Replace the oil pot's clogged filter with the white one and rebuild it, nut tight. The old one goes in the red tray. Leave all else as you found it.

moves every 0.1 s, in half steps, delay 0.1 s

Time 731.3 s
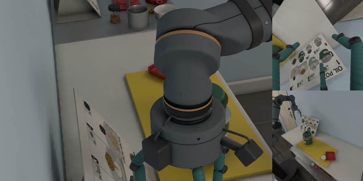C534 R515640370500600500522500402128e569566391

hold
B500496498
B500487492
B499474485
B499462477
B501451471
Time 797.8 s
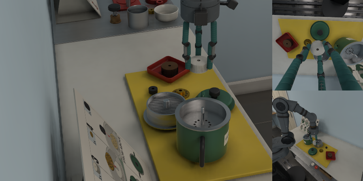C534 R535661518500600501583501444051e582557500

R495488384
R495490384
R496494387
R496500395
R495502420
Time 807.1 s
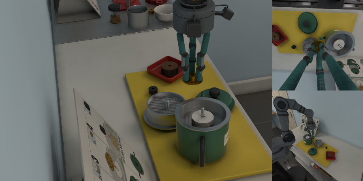C534 R530658496499600500583501444022e581557489

R515500402
R514508412
R512512434
R507512460
R504506481
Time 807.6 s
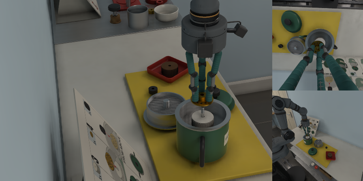C534 R533660476500600501583500444022e583557481

hold
hold
R500500500
hold
R499508499
R499514499
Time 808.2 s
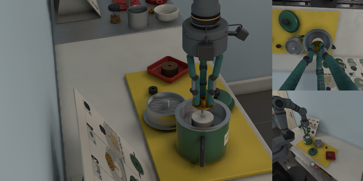C534 R533660475500600500583500444022e583557480

R500518500
R500518500
R500518500
R500514500
R500508500
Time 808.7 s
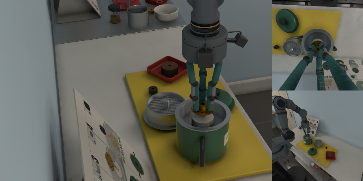C534 R533665475500600500583500444022e580557480

hold
hold
hold
R500510500
R500522500
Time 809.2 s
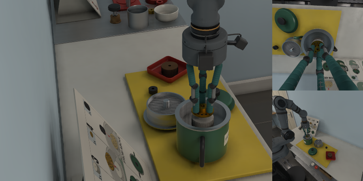C534 R533666475500600500583500444022e579557480

R500524500
R500520500
hold
R500504500
hold
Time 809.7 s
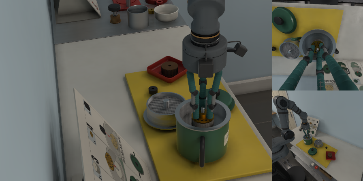C534 R533671475500600500583500444022e576557479

hold
R500504500500500500516
hold
hold
hold
hold
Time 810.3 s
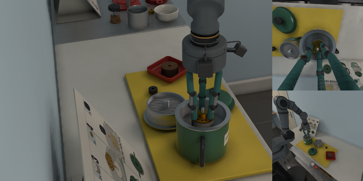C534 R533671475500600500583500444036e576557479

hold
hold
hold
R499486499
R500468500
R499448501
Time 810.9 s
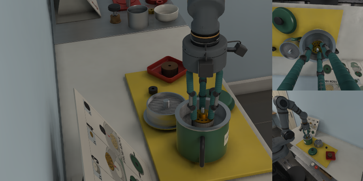C534 R533669475500600500583500444038e578557480

R495438509500498500504
R486446530500488500500
R474464558500478500500
R464486581499472499500
R456504595500470497500
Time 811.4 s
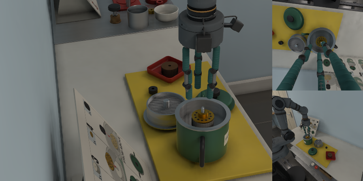C534 R529656483499600500589500454042e581557486

R453518598501470499500
R454528597501472501500
R456536595501472501500
R457542594501470501500
R457550591500470503500
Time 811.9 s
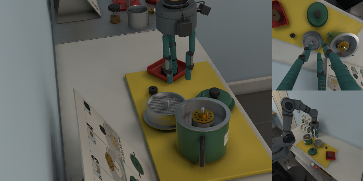C534 R517663509501600499598498479042e565562500

R460556588500472503500
R461562584503472503500
R463566578503470503500
R466570572502470504500
R469570566500472503500
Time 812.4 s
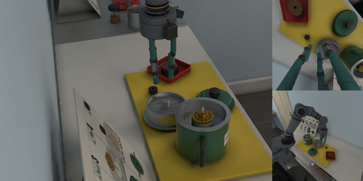C534 R507677529501600499600499504042e553571513

R475554551501472501500
R484536532503474503500
R493518513502484504500
R497504503
R499500499501498501500
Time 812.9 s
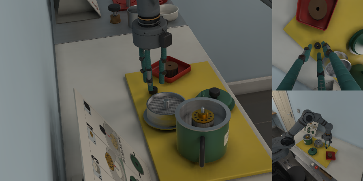C534 R502689540501600499596500527042e546581522

hold
R499502499
R500512500
R500526500
R501532499
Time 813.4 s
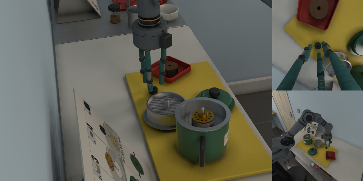C534 R502691540500600500596500528042e545583522

R499530499
R500518500
R500506500
hold
R500500500500500500474
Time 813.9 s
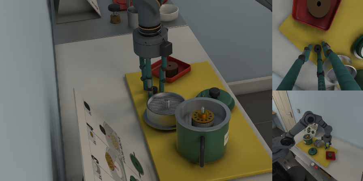C534 R502696540500600500596500528042e543585523

hold
hold
hold
hold
hold
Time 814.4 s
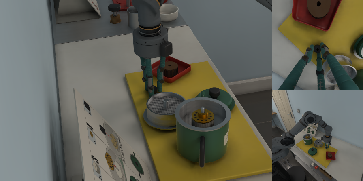C534 R502696540500600500596500528028e543585523

hold
hold
hold
hold
R500484497
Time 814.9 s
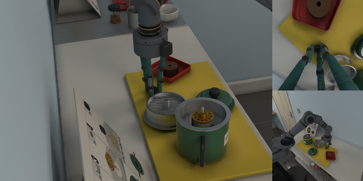C534 R502696540500600500596500528027e543585523

R504468493
R514446473500492500500
R522432452500484500500
R529428437500480497500
R534434428500478497500
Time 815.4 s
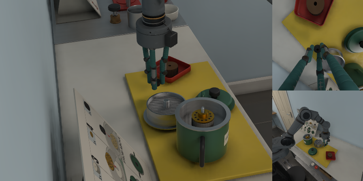C534 R505684533499600500594501535027e549577518

R537440422499480499500
R539444419499480499500
R541448415498480496500
R540452412498480496500
R540458409500478497500
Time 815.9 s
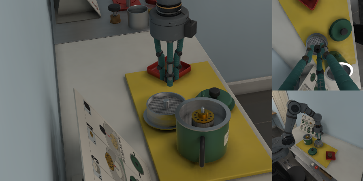C534 R515668512499600500585500552027e563564504

R543464409499478499500
R544472408499480499500
R543478406499480499500
R543488406500480497500
R540496412498480496500
